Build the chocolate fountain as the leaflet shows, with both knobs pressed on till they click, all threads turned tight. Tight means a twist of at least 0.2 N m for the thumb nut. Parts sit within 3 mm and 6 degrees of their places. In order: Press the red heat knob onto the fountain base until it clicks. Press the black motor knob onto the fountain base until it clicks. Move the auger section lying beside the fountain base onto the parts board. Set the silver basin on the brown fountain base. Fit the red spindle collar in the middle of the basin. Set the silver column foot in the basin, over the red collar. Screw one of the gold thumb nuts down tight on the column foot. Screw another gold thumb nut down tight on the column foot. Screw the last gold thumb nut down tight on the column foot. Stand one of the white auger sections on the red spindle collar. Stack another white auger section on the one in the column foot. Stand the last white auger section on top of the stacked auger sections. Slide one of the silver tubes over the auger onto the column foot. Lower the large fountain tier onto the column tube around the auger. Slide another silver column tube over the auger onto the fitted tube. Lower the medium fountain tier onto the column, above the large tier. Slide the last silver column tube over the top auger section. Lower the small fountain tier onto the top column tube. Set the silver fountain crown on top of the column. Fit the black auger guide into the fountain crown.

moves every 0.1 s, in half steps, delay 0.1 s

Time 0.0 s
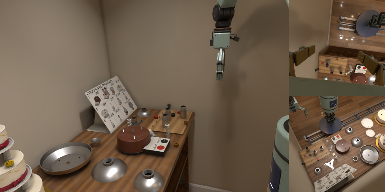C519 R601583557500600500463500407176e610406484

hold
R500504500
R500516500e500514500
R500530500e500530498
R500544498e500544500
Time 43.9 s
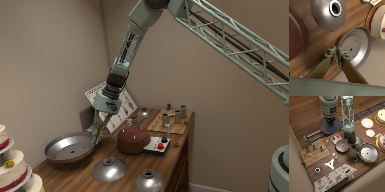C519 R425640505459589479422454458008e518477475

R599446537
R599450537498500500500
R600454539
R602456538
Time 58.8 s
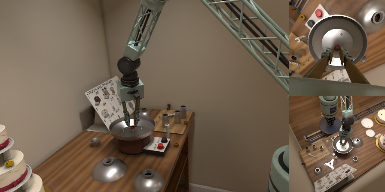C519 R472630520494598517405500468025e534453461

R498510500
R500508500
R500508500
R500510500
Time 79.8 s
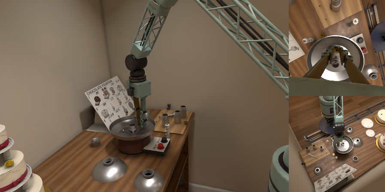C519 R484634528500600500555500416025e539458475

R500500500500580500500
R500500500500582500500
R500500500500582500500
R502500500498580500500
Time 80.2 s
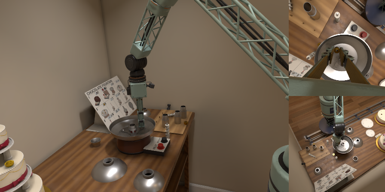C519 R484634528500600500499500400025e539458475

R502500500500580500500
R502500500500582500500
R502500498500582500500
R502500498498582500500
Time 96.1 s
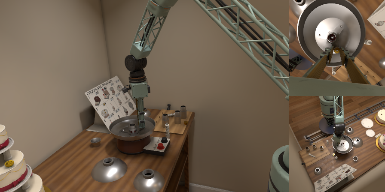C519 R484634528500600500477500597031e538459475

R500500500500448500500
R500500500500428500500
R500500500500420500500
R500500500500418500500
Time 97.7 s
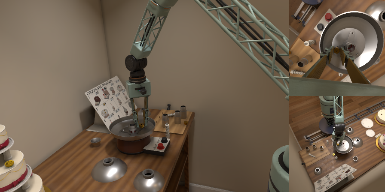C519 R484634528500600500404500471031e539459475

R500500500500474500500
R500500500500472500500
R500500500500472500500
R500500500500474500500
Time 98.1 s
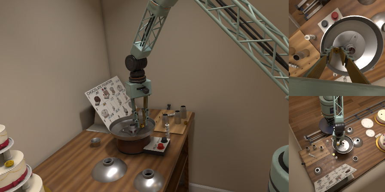C519 R484634528500600500411500454031e539459475

R500500500500474500500
R500500500500472500500
R500500500500472500500
R500500500500468500500
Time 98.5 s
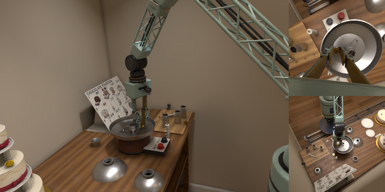C519 R484634528500600500422500437031e539459475

R500500502500450500500
R500500502500430500500
R500500500500420500500
R500500500500418500500
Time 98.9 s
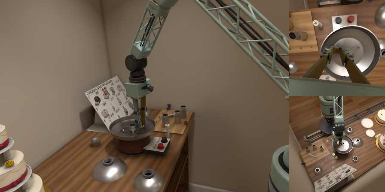C519 R484634528500600500449500414031e539459476

R500500500500418500500
R500500500500418500500
R500500500502418500500
R500500500502422500500
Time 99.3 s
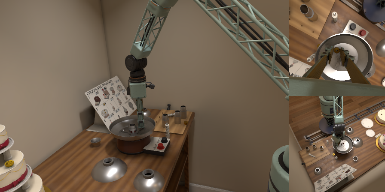C519 R484634528500600499508500400031e539459476

R500500500500438500500
R500500500500458500500
R500500500500470500500
R500500498500474500500
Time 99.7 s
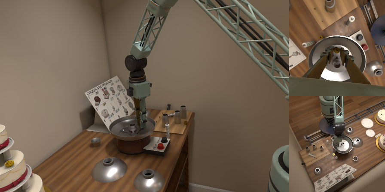C519 R484634528500600500553500416031e538459475

R500500500500500500500
hold
hold
hold
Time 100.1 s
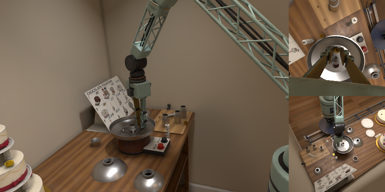C519 R484634528500600500556500417031e538459475

hold
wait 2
R500500500500494500500
R500500500500466500500
R500500500500436500500
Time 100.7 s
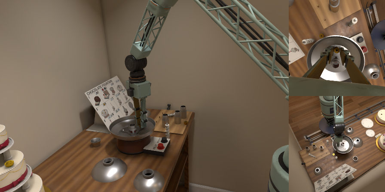C519 R484634528500600500559500419031e538459475

R500500500500420500500
R500500500500418500500
R500500500500418500500
R500500500500418500500
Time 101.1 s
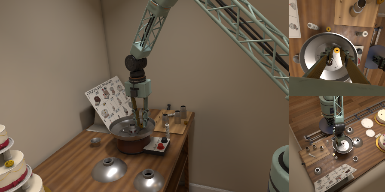C519 R484634528500600500596500471031e538459475

R500500500500418500500
R500500500500418500500
R500500500500418500500
R500500500500418500500
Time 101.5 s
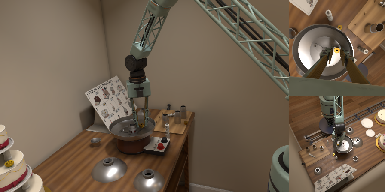C519 R484634528500600500597500524031e538459475

R500500500502420498500
R498500498503446495500
R498500498502478498500
hold
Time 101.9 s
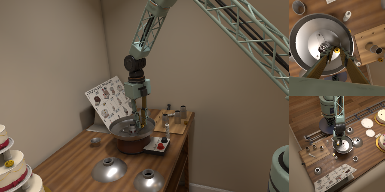C519 R484634528502600501576498565031e538459475

R500500500500500500500
hold
R500500500
R500500502500504500500
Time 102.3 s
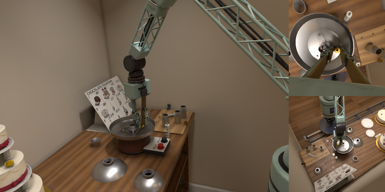C519 R484634528502600501575498566031e537459475

R500500502500514502500
R500500500498522502500
R502500500498526502500
R500500502498524502500
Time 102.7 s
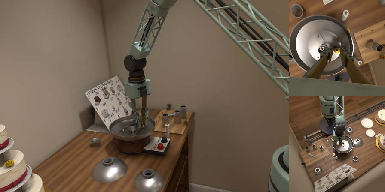C519 R484634528501600501582499557031e538459475

R500500502498514502500
hold
R500500500500500500500
R500500500500500500483
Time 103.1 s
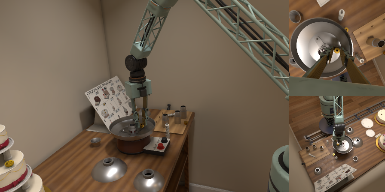C519 R484634528500600500587500549031e538459476

hold
hold
hold
hold
hold
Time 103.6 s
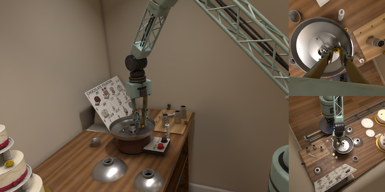C519 R484634528500600500587500549025e538459476

R500500500500510500500
R500500500500540500500
R500500500500568500500
R500500498500580500500
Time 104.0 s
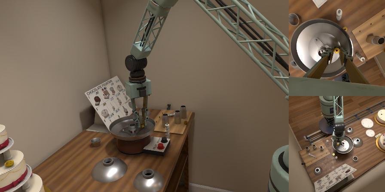C519 R484634528500600500595500532025e538459476

R500500498500582500500
R500500498500582500500
R500500500500582500500
R500500500500582500500
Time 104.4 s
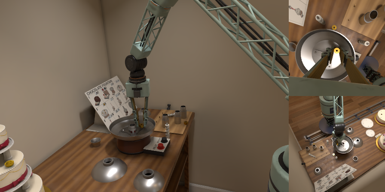C519 R484634528500600500598500480025e538459475

R500500500500584500500
R500500498500582500500
R500500498500582500500
R500500500500582500500
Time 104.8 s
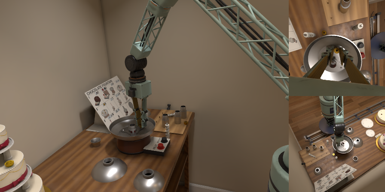C519 R484634528500600500569500428025e538459475

R500500500500582500500
R500500500500582500500
R498500500500582502500
R500500500500582502500
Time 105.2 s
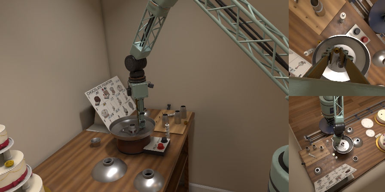C519 R484634528500600500508500400025e538459475

R498500500500582500500
R498500500500582500500
R498500500500582502500
R500500500500582502500
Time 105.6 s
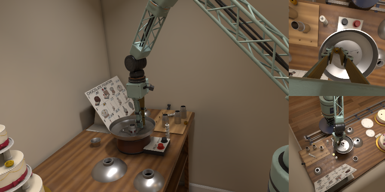C519 R484634528501600500457500410025e538459475

R500500500500584500500
R498500500500582500500
R500500500500582502500
R500500500500582500500
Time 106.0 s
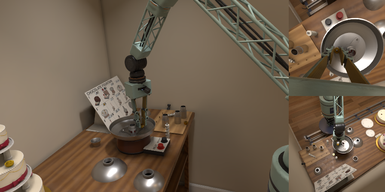C519 R484634528500600500410500457025e538459475

R500500500500582500500
R500500500500582500500
R500500500500582502500
R500500500500582502500
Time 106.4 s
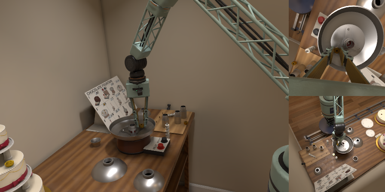C519 R484634528500600500401500516025e538459475

R500500500500582502500
R500500500500582500500
R500500500500582500500
R500500500500584502500
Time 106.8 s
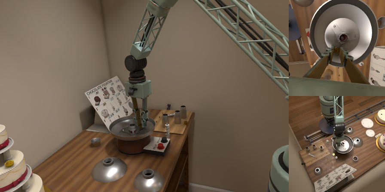C519 R484634528500600500428500570025e538459475

R500500500500582502500
R500500500500582500500
R500500500500582500500
R500500500500582500500
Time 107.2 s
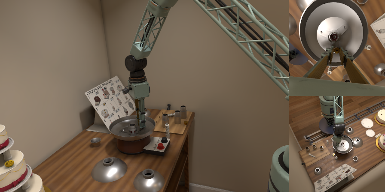C519 R484634528500600500473500596025e538459476

R500500500500582502500
R500500500500582500500
R500500500500568500500
R500500500500536500500
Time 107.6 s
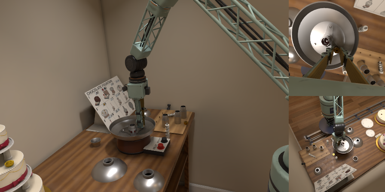C519 R484634528500600500533500594025e538459476

hold
hold
R500500500500500500510
R500500500500500500506
hold
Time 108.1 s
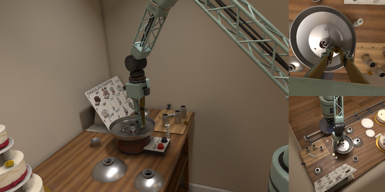C519 R484634528500600500548500588025e538459476

hold
R500500500500496500500
R500500500500470500500
R500500500500438500500
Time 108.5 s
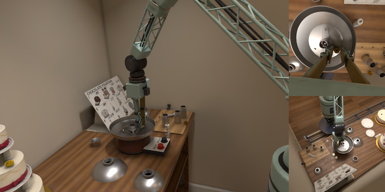C519 R484634528500600500545500589031e538459476

R500500500500420500500
R500500500500418500500
R500500500500418500500
R500500500500418500500
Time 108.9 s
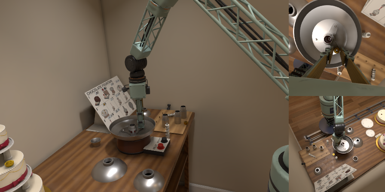C519 R484634528500600500490500599031e538459476

R500500500500418500500
R500500500500418500500
R500500500500418500500
R500500500500416500500
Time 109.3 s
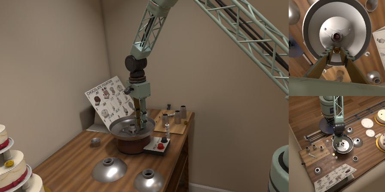C519 R484634528500600500441500581031e538459476

R500500500500418500500
R500500500500418500500
R500500500500418500500
R500500500500418500500
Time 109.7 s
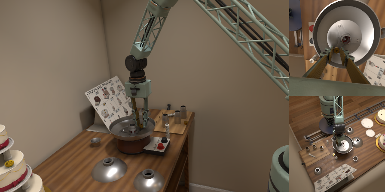C519 R484634528500600500405500532031e538459476

R500500500500418500500
R500500500500418500500
R500500500502418500500
R500500500502418500500
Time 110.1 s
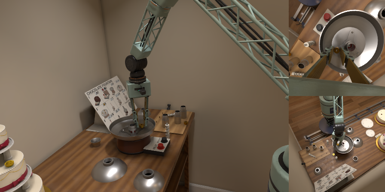C519 R484634528500600500404500473031e538459476

R500498500500418500500
R500500500500418498500
R500500500500418498500
R500500498500418500500
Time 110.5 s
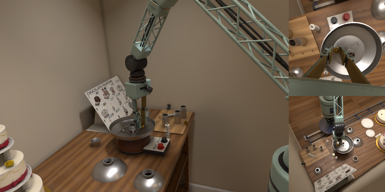C519 R484634528500600500436500423031e538459476

R500500500500418500500
R500500500500418500500
R500500500500418500500
R500500500500418500500
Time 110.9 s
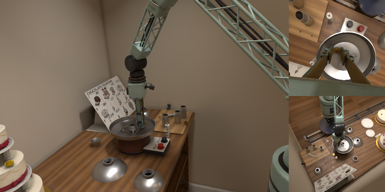C519 R484634528500600500499500400031e538459475

R500500500500418500500
R500502500500418500500
R500500500500418500500
R500500500500418500500
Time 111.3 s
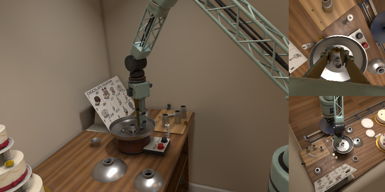C519 R484634528500600500556500417031e538459476

R500500500500418500500
R500498500500418500500
R500500500500418500500
R500500500500418500500
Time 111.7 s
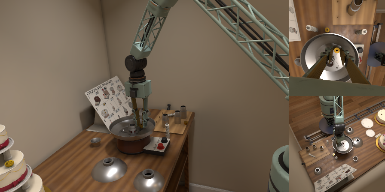C519 R484634528500600500593500464031e538459475

R500500500500418500500
R500500500500418500500
R500500500500418500500
R500500500500426500500
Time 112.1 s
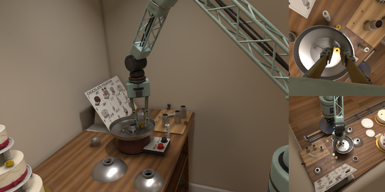C519 R484634528500600500597500524031e538459476

R500500500500456500500
R500500500500484500500
hold
R500500500500500500483
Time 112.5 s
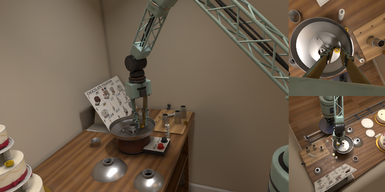C519 R484634528500600500587500550031e538459475

hold
hold
hold
hold
